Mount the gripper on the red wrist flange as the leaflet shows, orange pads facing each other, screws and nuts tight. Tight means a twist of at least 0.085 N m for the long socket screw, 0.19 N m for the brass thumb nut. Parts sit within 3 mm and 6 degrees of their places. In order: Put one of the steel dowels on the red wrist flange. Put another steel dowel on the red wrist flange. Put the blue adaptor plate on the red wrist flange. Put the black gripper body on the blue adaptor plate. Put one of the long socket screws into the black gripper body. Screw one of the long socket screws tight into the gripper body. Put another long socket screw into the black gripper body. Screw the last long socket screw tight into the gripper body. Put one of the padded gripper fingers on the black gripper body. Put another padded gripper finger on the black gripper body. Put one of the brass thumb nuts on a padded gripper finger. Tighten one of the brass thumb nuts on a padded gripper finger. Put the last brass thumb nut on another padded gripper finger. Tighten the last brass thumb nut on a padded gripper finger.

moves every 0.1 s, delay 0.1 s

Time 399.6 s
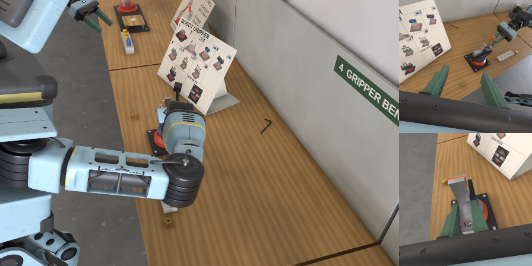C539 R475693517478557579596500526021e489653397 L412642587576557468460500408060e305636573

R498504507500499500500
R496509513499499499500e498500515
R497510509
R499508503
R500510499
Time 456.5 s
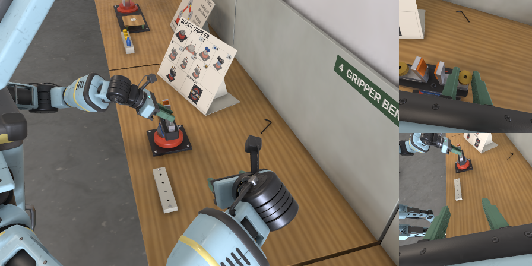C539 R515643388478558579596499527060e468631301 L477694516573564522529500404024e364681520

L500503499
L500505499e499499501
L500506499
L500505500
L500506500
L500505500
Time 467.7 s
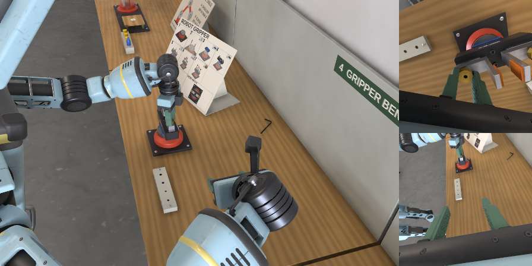C539 R515643388478558579596499527060e468631301 L475700514499600500529501596023e401662501

L500501501500550500500e494484519
L500501501500554500500
L500501501501555500500
L500501501501555500500
L500501501500554500500
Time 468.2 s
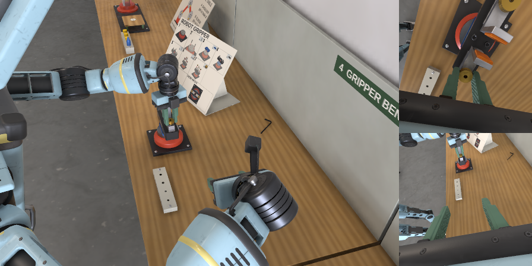C539 R515643388478558579596499527060e468631301 L475700514499600500594501533023e399656507

L500501501500555500500
L500501501501555500500
L500501501500555500500
L500501501500554500500
L500501501500554500500
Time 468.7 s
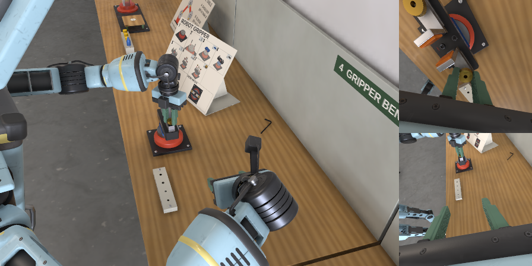C539 R515643388478558579596499527060e468631301 L475700514499600500576500435023e398653509

L500501500500554500500
L500501500500554499500
L500502500500555500500
L500502500500555500500e500499500
L500502500500554500500
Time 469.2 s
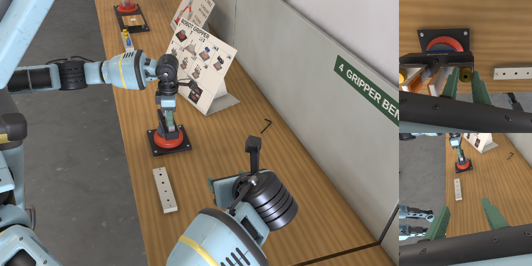C539 R515643388478558579596499527060e468631301 L475700515500600500493500400023e398650511

L500502500500555500500
L500502499500555500500
L500502499500555500500
L500502499500555500500
L500502499500555500500
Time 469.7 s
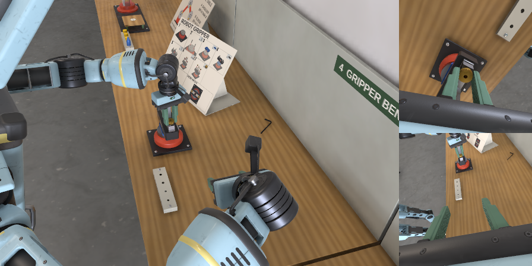C539 R515643388478558579596499527060e468631301 L475700515500600500411500455023e398648511

L500502499500554500500
L499502499500555500500
L499502499500555500500
L499502499500555500500
L499502499500555501500e500501499
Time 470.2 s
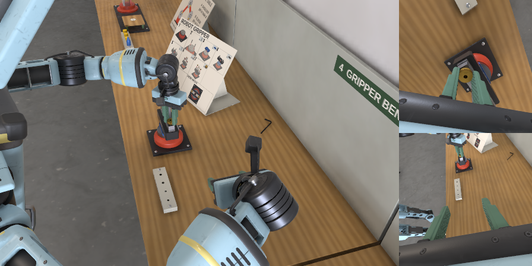C539 R515643388478558579596499527060e468631301 L475700515500600500416500555023e398646512

L499502499500554501500
L499502499500542501500
L499502499500520501500
hold
hold
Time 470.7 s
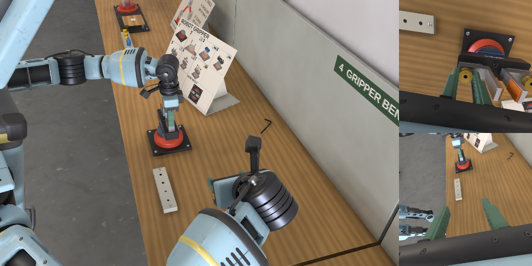C539 R515643388478558579596499527060e468631301 L475700515500600500481500598023e398646512

L498502500500500500510
L498502500500500500509
hold
L501499499
L501500499500496501500
